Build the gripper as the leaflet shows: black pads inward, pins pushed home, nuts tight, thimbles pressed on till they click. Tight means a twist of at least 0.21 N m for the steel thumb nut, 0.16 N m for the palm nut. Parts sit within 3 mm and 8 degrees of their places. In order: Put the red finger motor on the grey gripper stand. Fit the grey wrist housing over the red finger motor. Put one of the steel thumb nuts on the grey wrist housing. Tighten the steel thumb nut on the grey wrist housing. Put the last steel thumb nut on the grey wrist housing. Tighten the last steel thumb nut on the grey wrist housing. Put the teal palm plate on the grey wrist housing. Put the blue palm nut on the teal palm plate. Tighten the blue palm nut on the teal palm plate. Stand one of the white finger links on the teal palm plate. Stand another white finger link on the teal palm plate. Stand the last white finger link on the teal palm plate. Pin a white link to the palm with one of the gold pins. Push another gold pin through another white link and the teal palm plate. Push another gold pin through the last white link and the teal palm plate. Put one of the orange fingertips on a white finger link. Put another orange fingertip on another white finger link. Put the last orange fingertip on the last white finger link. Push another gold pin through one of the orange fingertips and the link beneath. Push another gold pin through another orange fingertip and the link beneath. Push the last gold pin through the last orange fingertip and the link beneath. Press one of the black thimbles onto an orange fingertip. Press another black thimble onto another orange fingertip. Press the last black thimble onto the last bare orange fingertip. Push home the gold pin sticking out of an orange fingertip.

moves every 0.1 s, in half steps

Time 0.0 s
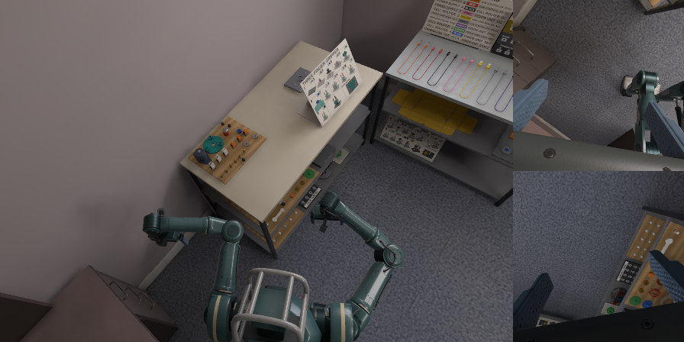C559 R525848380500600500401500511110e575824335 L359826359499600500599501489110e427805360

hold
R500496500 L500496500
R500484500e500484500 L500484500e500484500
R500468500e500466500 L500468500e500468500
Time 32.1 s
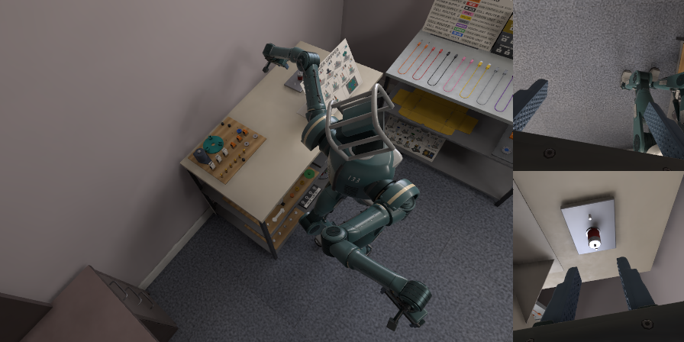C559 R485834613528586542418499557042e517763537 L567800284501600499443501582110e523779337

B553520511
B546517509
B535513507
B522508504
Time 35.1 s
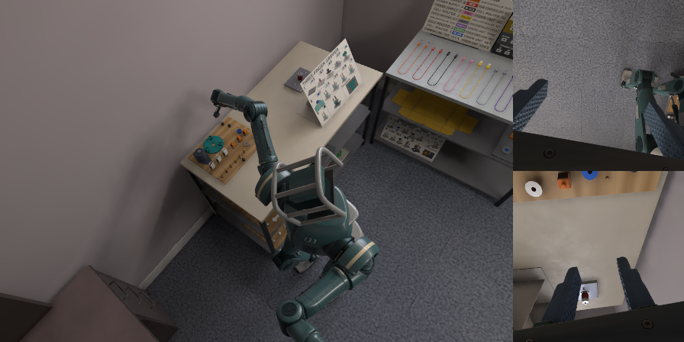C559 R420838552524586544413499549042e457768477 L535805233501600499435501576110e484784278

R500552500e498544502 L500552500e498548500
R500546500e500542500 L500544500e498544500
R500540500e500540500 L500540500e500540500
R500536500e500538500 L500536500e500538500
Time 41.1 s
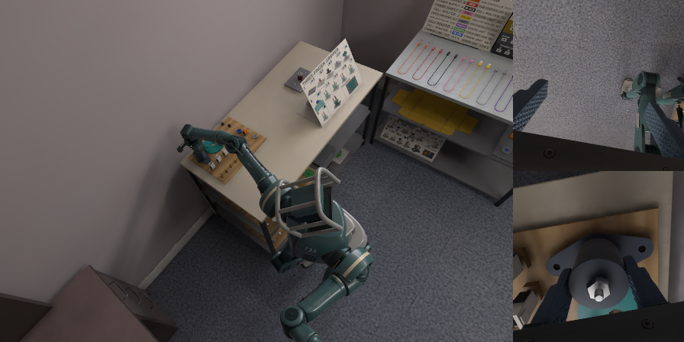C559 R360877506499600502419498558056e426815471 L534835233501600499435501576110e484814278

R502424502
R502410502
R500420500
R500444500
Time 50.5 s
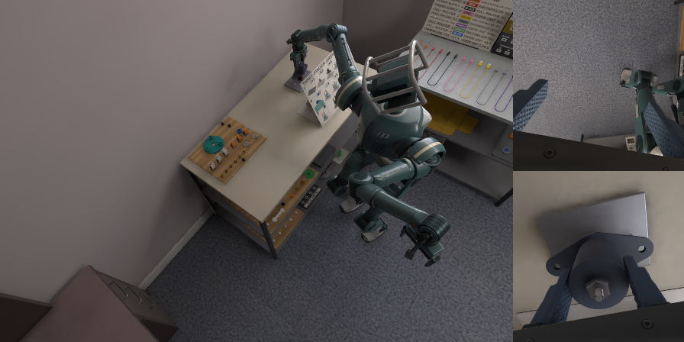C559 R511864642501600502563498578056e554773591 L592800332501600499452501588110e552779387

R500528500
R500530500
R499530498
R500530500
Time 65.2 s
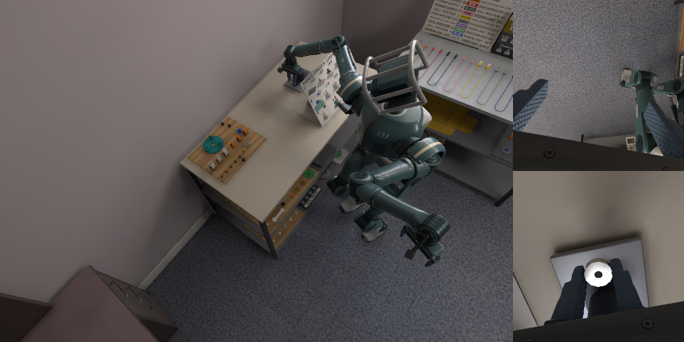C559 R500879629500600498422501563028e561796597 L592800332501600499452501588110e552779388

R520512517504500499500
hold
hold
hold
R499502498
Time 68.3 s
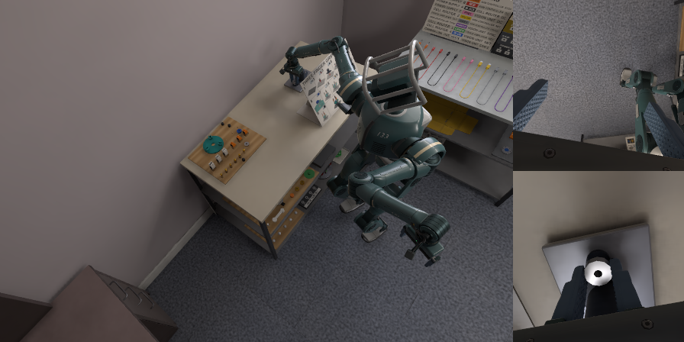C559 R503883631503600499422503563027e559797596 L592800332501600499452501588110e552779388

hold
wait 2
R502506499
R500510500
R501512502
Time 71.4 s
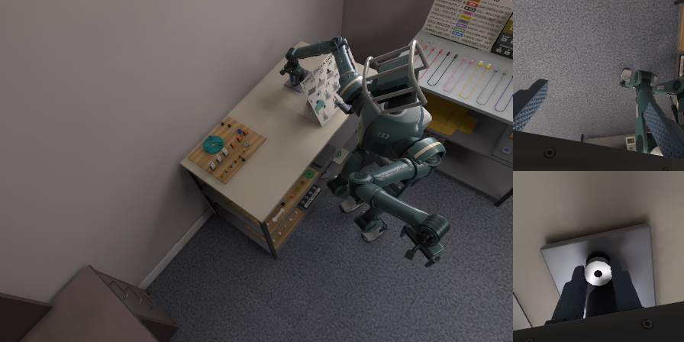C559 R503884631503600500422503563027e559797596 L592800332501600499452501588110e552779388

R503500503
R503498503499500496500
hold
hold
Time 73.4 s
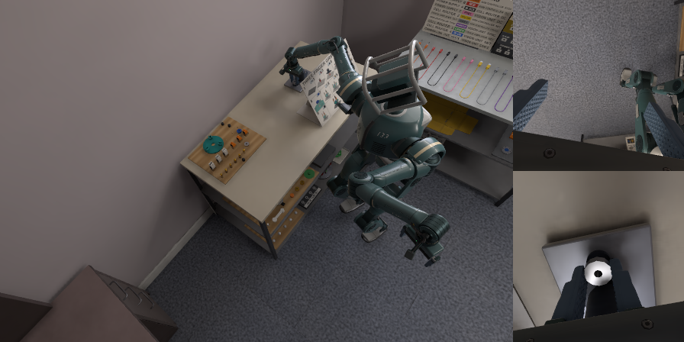C559 R503884631505600498423505563027e558797596 L592800332501600499452501588110e552779388

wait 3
R503500503
R503502503
R503504503
hold
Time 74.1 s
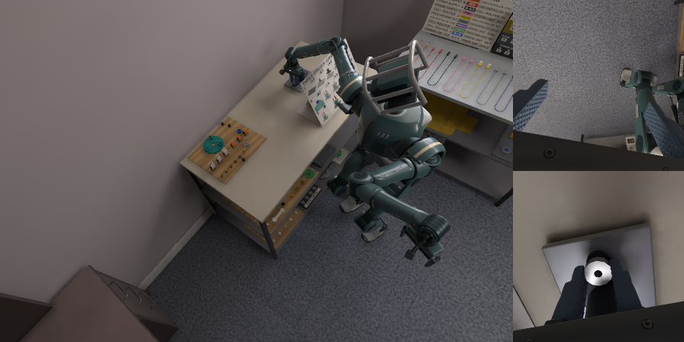C559 R503884631505600498422505563027e557797596 L592800332501600499452501588110e552779388

R503504503
hold
R503504503
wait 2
R503506503
R502506501
hold
R502504499
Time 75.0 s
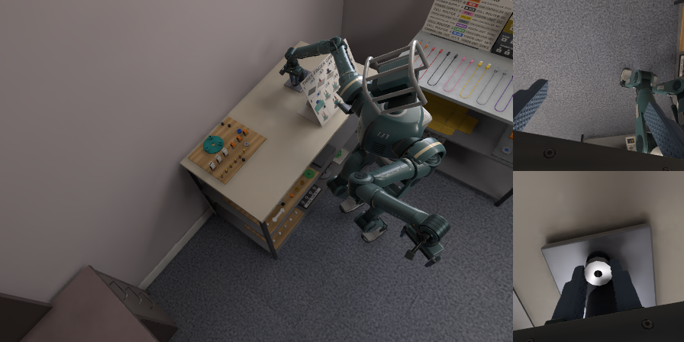C559 R503884631505600499422505563027e557797596 L592800332501600499452501588110e552779388

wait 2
R502506501
R502506499
hold
R502504499
R500504500
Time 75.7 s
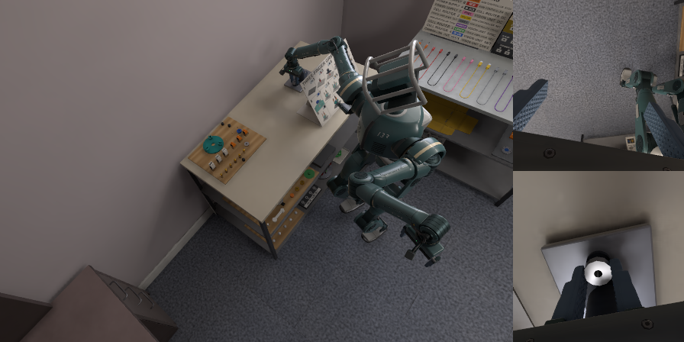C559 R503884631505600499423504563027e558797596 L592800332501600499452501588110e552779388

R501504502
R501506504
R503504503
hold
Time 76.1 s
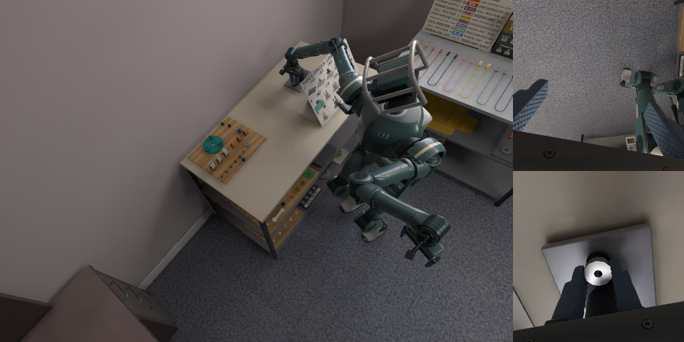C559 R503884631505600498422505563027e557797596 L592800332501600499452501588110e552779388

R504506501
R505506503
R506504500
hold
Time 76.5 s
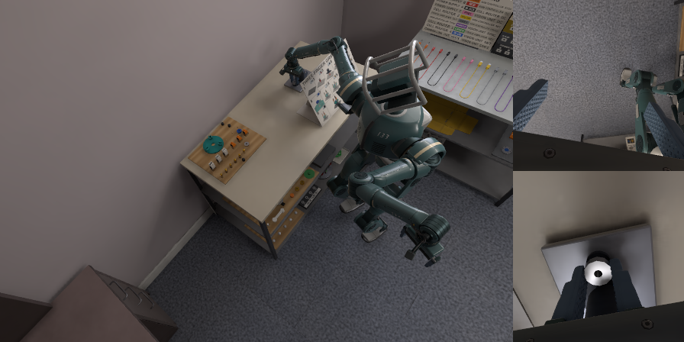C559 R503884631504600499422504563027e558797596 L592800332501600499452501588110e552779388

R504506499
hold
R503504497
hold
R499506498
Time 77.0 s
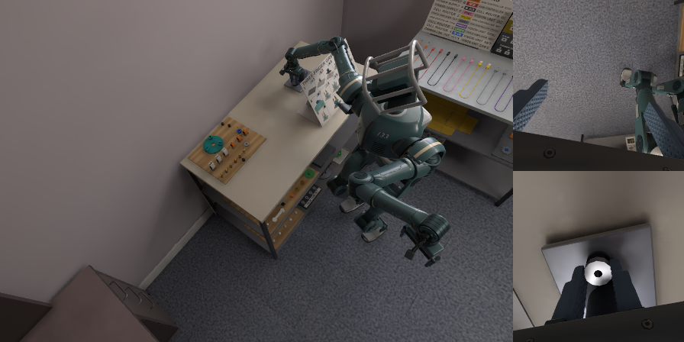C559 R503884631505600499423504563027e558797596 L592800332501600499452501588110e552779388

hold
R500504500
R498504501
R496506501
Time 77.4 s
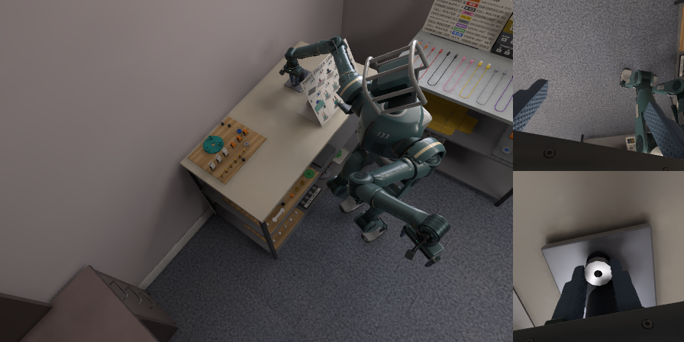C559 R503884631505600499423505563027e557797596 L592800332501600499452501588110e552779388

R497506503
R497504503
R497504505
R498506507
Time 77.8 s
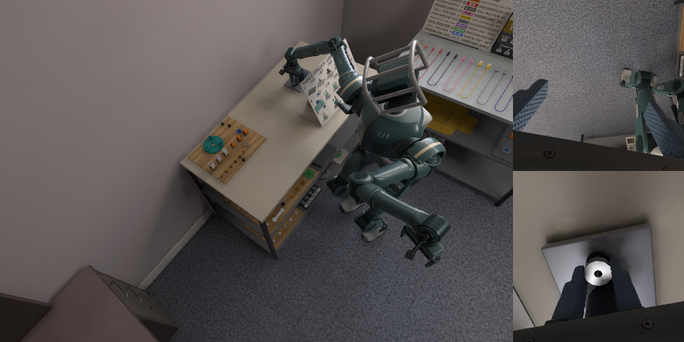C559 R503884631506600498423506563027e557797596 L593800332501600499452501588110e552779388

hold
R500504506
R501504504
R502506501
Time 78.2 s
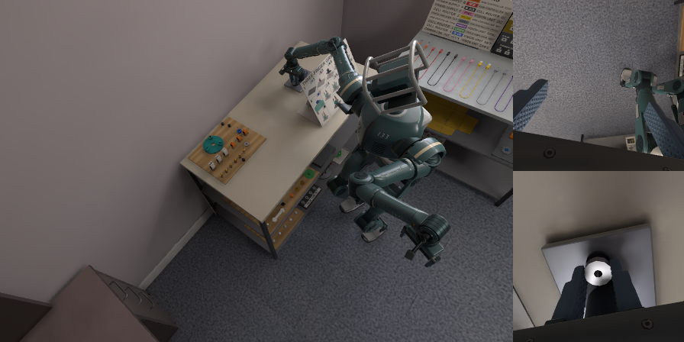C559 R503884631505600498423506563027e557797596 L592800332501600499452501588110e552779388

R502506499
R504504499
R503504497
hold
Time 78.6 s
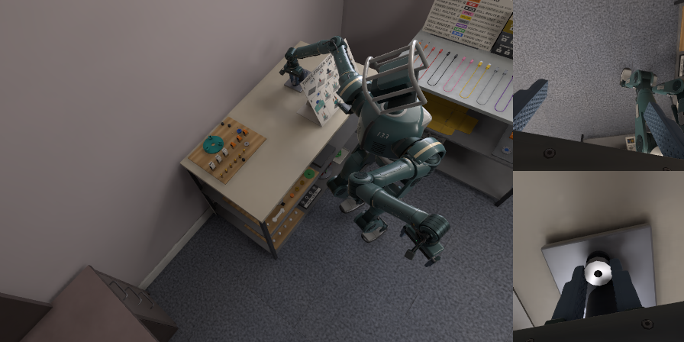C559 R503884631505600499423504563027e558797596 L592800332501600499452501588110e552779388

R501506498
hold
R503504497
R505504496
hold
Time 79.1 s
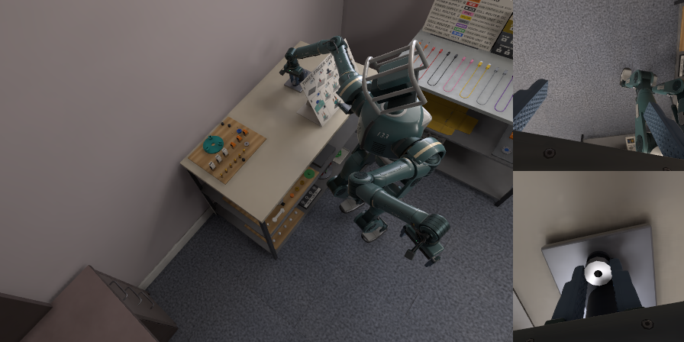C559 R503884630505600499423504563027e558796596 L592800332501600499452501588110e552779388

R507506494
R508506493
R510504491
R500500500500500500500
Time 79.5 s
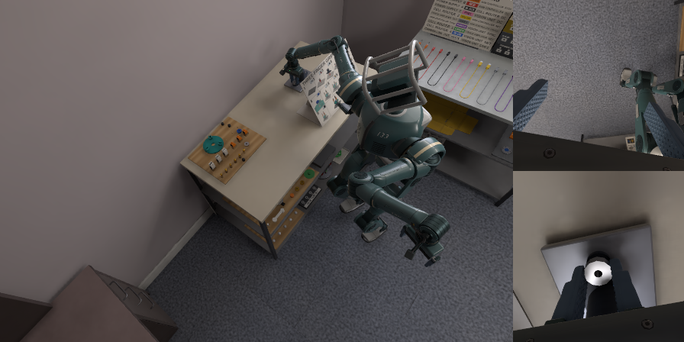C559 R503884630503600500423503563027e559796596 L592800332501600499452501588110e552779388

hold
hold
hold
hold
R500496500
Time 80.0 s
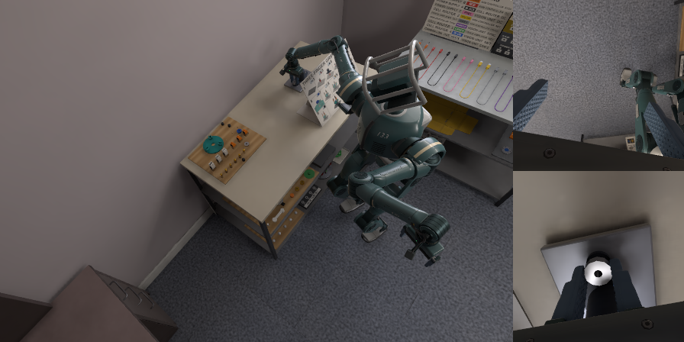C559 R503884631504600500423503563027e558796596 L592800332501600499452501588110e552779388

R500494500
R500492500
R500494500
R500496500
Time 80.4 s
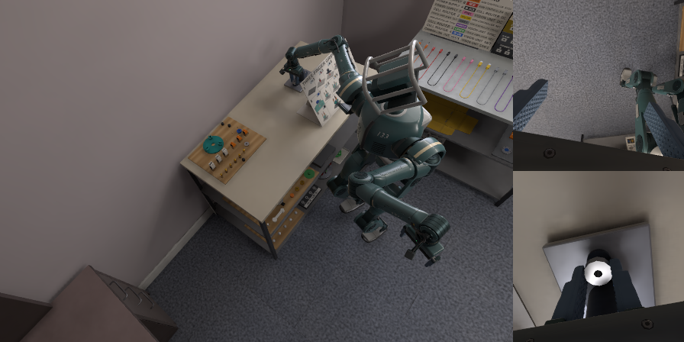C559 R503883631504600500423503563027e559796596 L592800332501600499452501588110e552779388

hold
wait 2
R500502500
R501504502
hold
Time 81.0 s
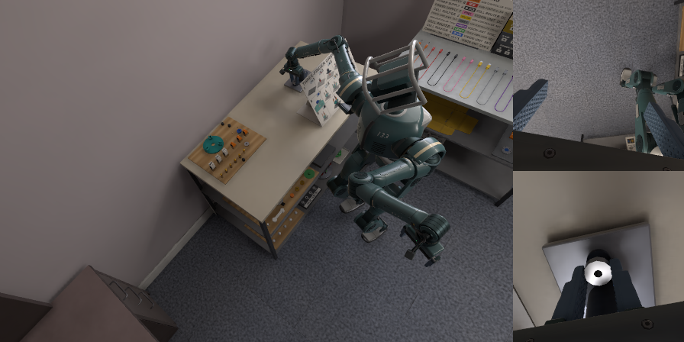C559 R503883631504600500423503563027e559796596 L592800332501600499452501588110e552779388

hold
hold
R500506500
R500510500
R498498501
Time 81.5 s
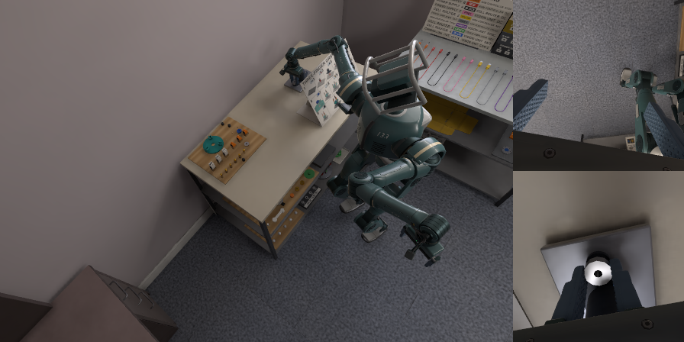C559 R503884631504600500423503563027e558796596 L592800332501600499452501588110e552779388

hold
hold
hold
hold
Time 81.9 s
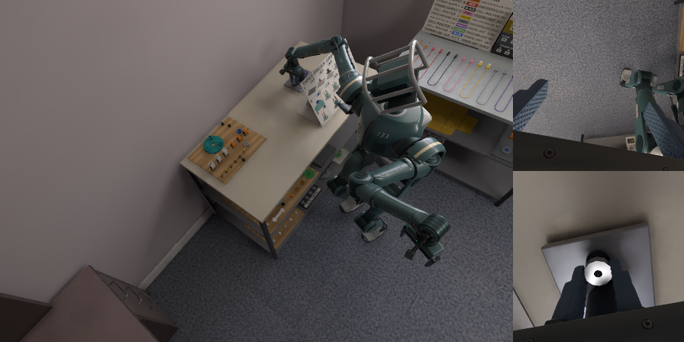C559 R503883631504600500423503563027e558796596 L592800332501600499452501588110e552779388

hold
R498502501
R498504501
hold
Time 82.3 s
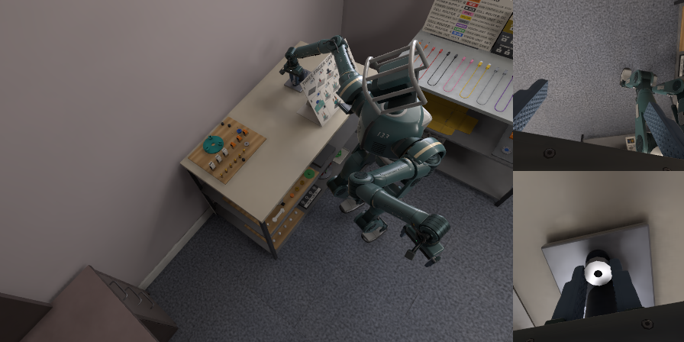C559 R503883631504600500423503563027e558796596 L592800332501600499452501588110e552779388

hold
R498506501
hold
hold
R500502500500500500500
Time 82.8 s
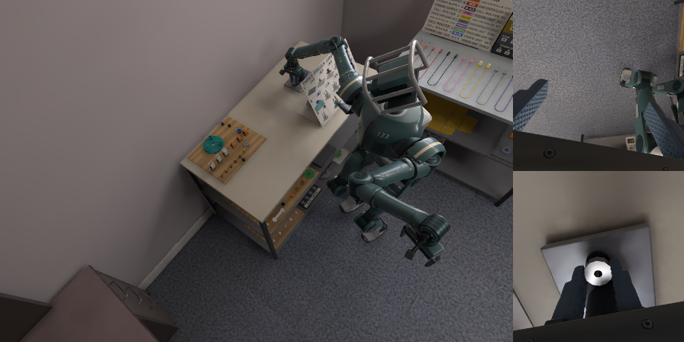C559 R503884631504600500423503563027e558796596 L592800332501600499452501588110e552779388

R500504500
R500504500
R500504500
R500506500
hold
R500508500
hold
R500506500
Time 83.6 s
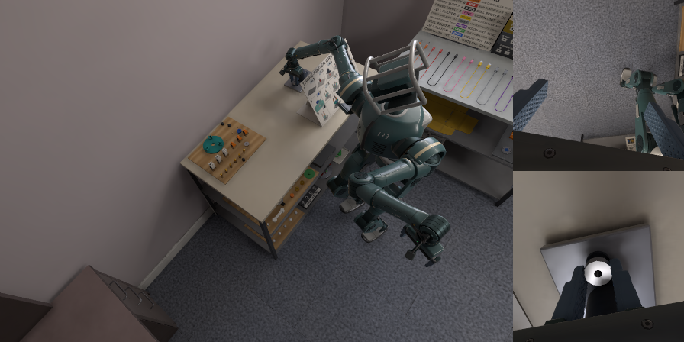C559 R503884631504600500423503563027e558796596 L593800332500600499452501588110e552779388

R501506498498500499500
R500504500
hold
R502506499
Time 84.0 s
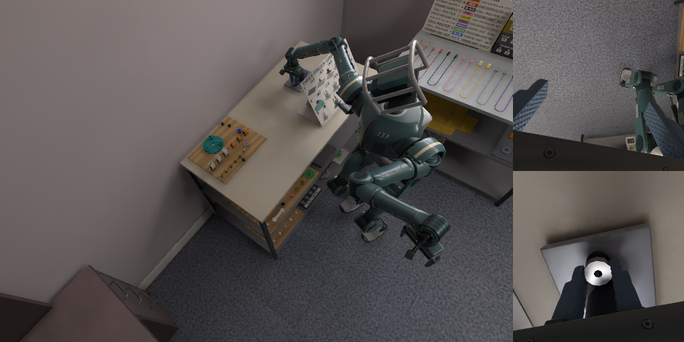C559 R503884631504600499423504563027e557796596 L592800332501600499452501588110e552779388

R501506498
hold
R499504496
R499504498
hold
R498506501
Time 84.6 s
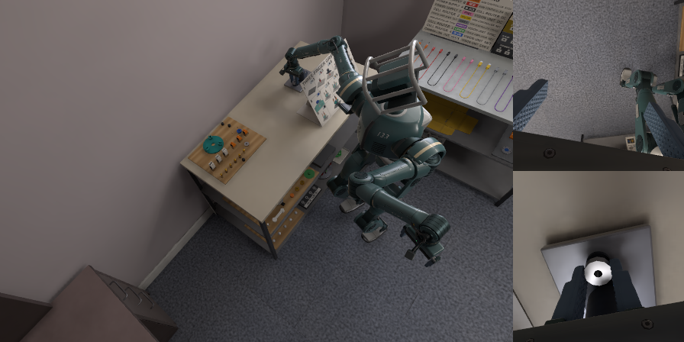C559 R503884631504600499423504563027e557796596 L592800332501600499452501588110e552779388

R499504502
R501504502
R501506504
R503506503
hold
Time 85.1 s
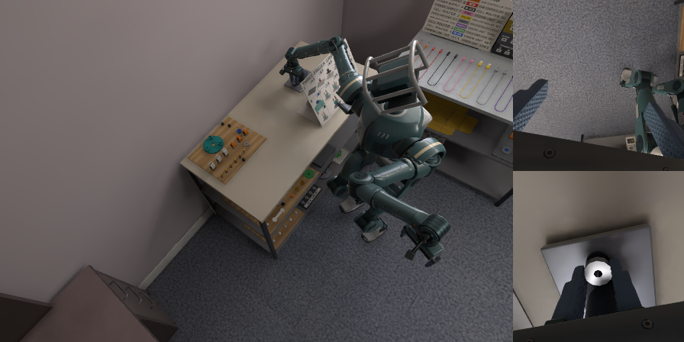C559 R503884631504600499423504563027e557796596 L593800332501600499452501588110e552779388

R504504501
R506504500
hold
R504506499
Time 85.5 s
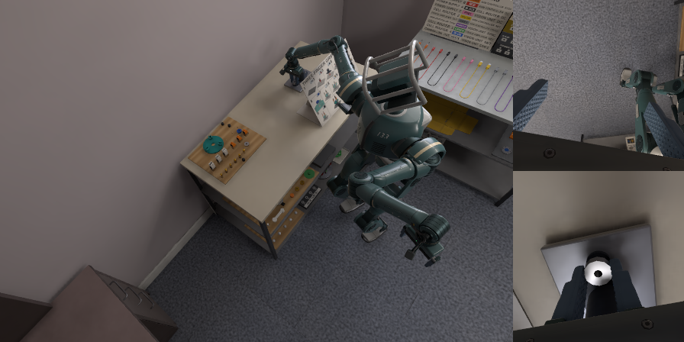C559 R503884631504600499423503563027e558796596 L592800332501600499452501588110e552779388

R505506496
R505504496
R503504495
R501506496
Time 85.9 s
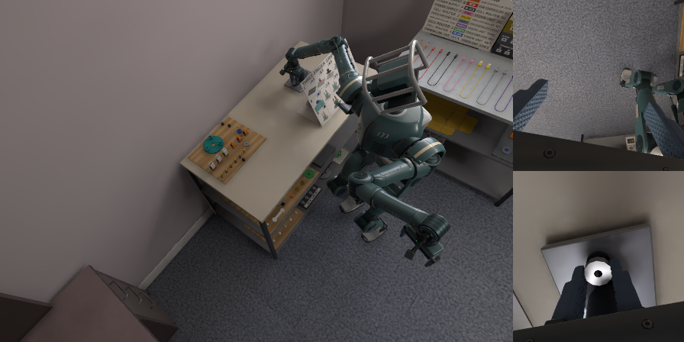C559 R503884631503600500423503563027e558796596 L592800332501600499452501588110e552779388

hold
R498504494
R496504495
R497506497
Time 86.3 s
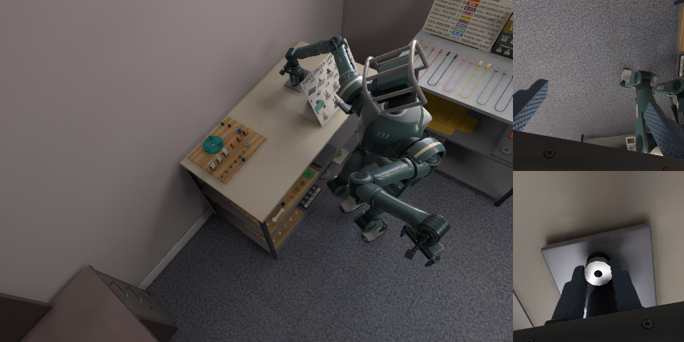C559 R503884630504600500423503563027e558796596 L592800332501600499452501588110e552779388

R495504497
R494504500
R494506500
R494506500
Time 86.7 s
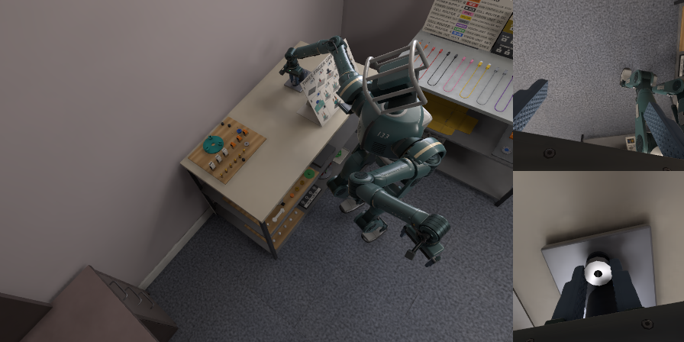C559 R503884631505600499423504563027e557796596 L593800332500600499452501588110e552779388

R492504502
R493504504
R495506506
hold
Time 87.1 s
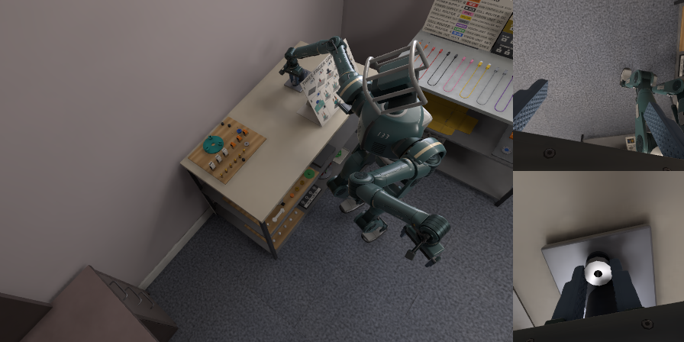C559 R503884631505600498423505563027e556796596 L593800332500600499452501588110e552779388

R499504502
R501504502
R502506499
hold
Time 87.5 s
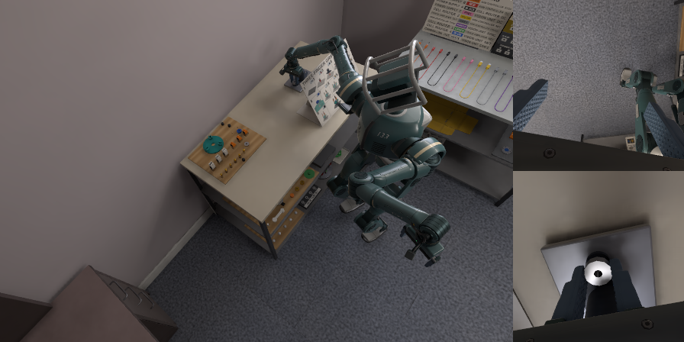C559 R503884631504600499423504563027e557796596 L592800332501600499452501588110e552779388

R503504497500498500500
hold
hold
R504506499
hold
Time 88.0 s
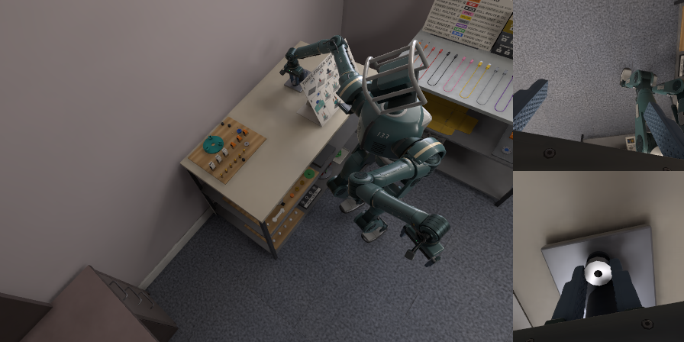C559 R503884630503600499422503563027e558796596 L592800332501600499452501588110e552779388

R506504498
hold
R508506498
R512506497
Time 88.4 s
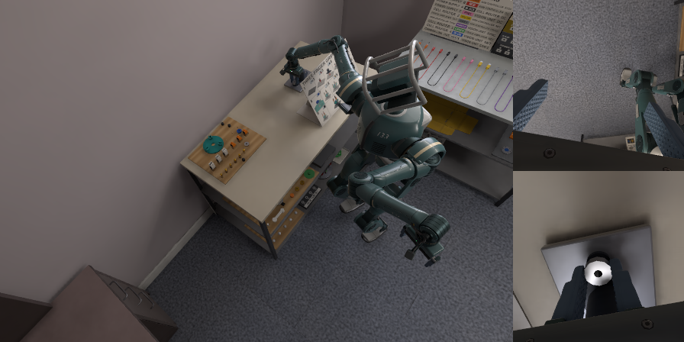C559 R503884630503600500422502563027e558796596 L592800332501600499452501588110e552779388

R511504495
R500500500500500500500
hold
hold
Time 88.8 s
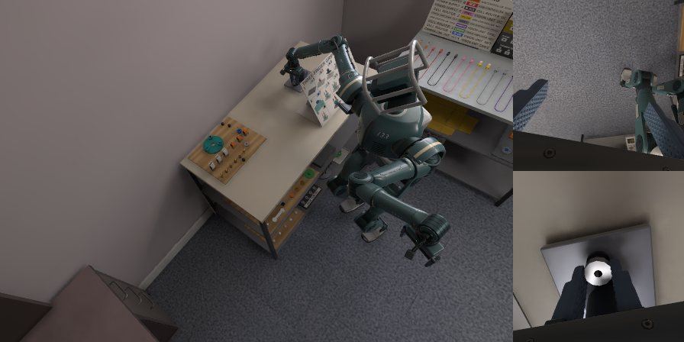C559 R503884631502600500422502563027e559796596 L592800332501600499452501588110e552779388

hold
hold
R500500500500538500508
R500500500502576499500
R500500500501592498500
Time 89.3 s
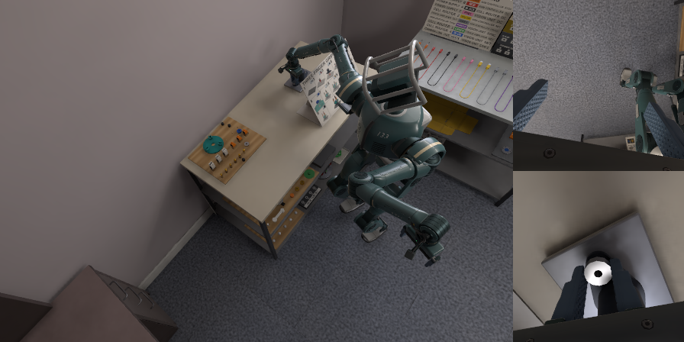C559 R503884631502600500449501586027e558794596 L592800332501600499452501588110e552779388

R500502500501592498500e498498499
R500502500502594499500
R500502500502580499515
R501502502500510500506
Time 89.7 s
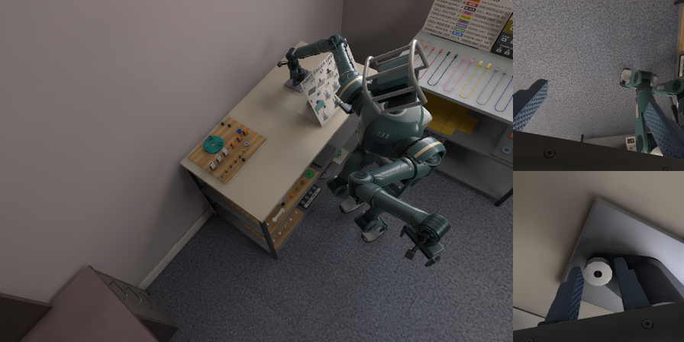C559 R503884630502600499504501600039e557793596 L592800332501600499452501588110e552779388

R500500500500434500500
R502498501498396501500
R500498500498390501500e511512501
R500500500499390502500
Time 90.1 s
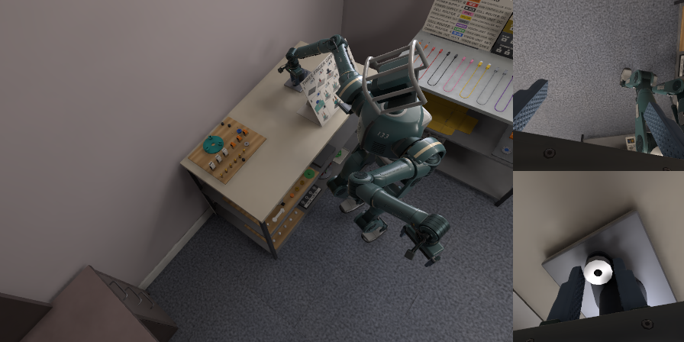C559 R503884631503600500436502577034e558794596 L592800332501600499452501588110e552779388

R500500500497388503500
R500500500496388501500
R498500501498390501500e502512501
R498500501498390501500
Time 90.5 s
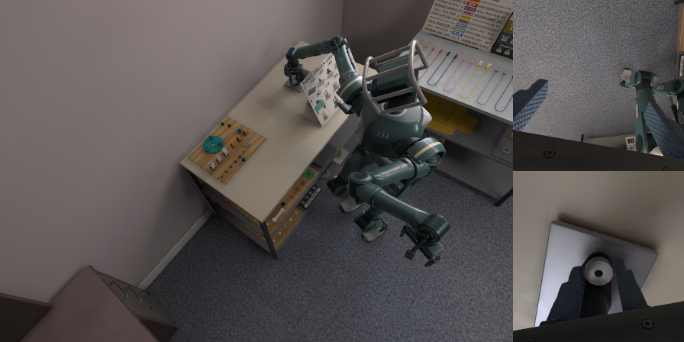C559 R503884631502600500400502506034e559796596 L592800332501600499452501588110e552779388

R500500500498404501492
R502500499500478500500e504504501
R500500500502562499500
R502500501501604498500
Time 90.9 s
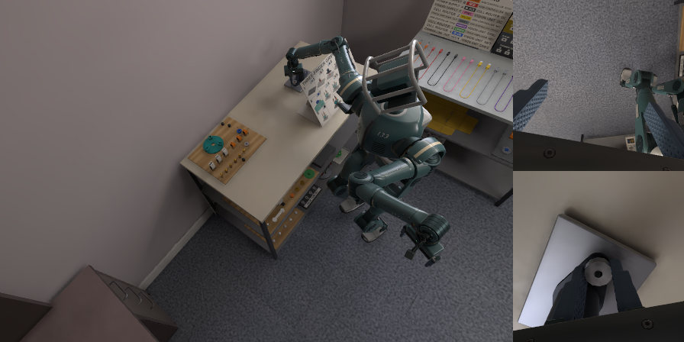C559 R503884630502600500400502498028e560797596 L592800332501600499452501588110e552779388

R502502501501612498500e498494499
R502502501503612497500
R502502501503610497500
R502502501503612497500
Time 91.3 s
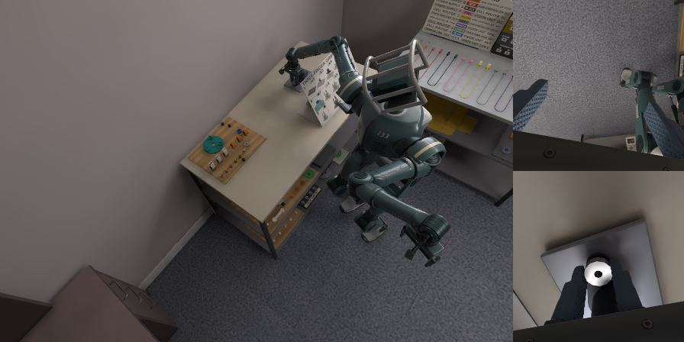C559 R503884630502600499438502578028e558795596 L592800332501600499452501588110e552779388

R502502501502612499500e494492500
R502502501502612499500
R502502501501602498506
R502502501501550498500
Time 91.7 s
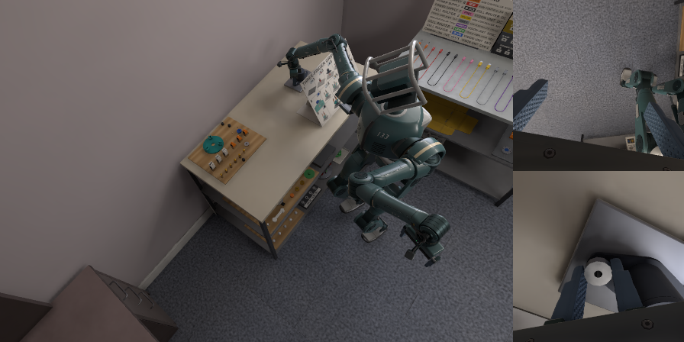C559 R503884630502600499502501600028e557793596 L592800332501600499452501588110e552779388

R502502501502496499500
R501500502500468500500e502506501
R500500500498462501500
R499500498498462501500
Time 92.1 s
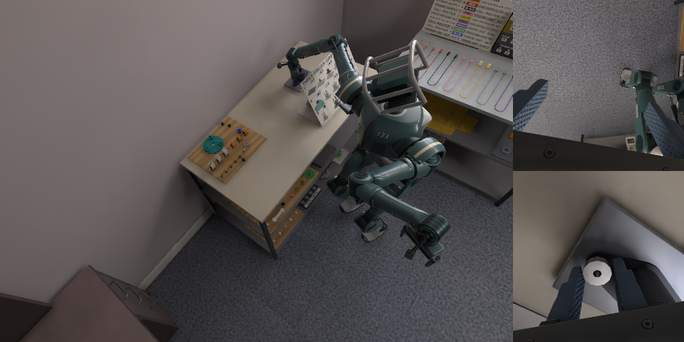C559 R503884631502600499486501599034e557793596 L592800332501600499452501588110e552779388

R500500500500458500500
R498498501500434500500e509512502
R498500501498406501500
R500500500496392501500
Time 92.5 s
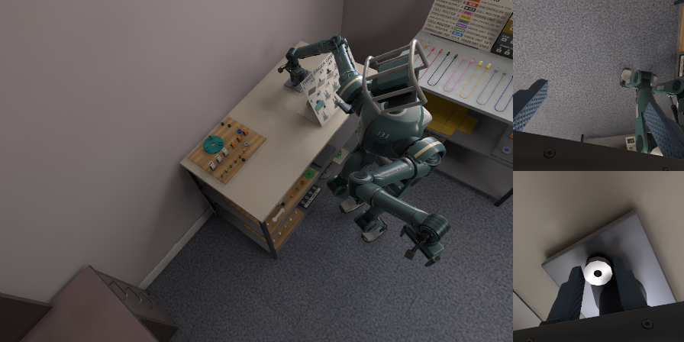C559 R503884631503600500444502583034e558795596 L592800332501600499452501588110e552778388

R500500500498388501500
R500500500499388502500
R500500500497390503500e511512501
R500500500498390501500
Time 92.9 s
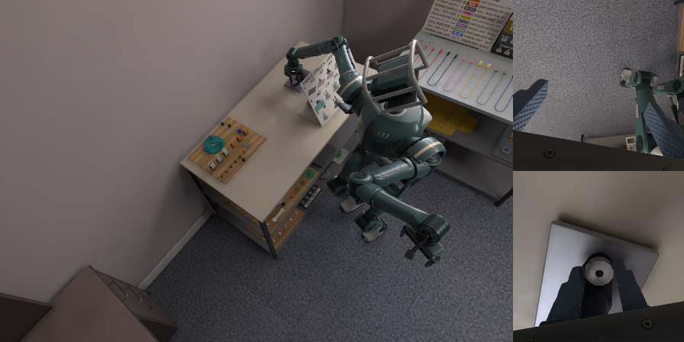C559 R503884631502600499400502506034e559797596 L592800332501600499452501588110e552779388

R500500500498404501492
R500500500500480500500e498502501
R500500500502562499500
R502500501501602498500e496494499
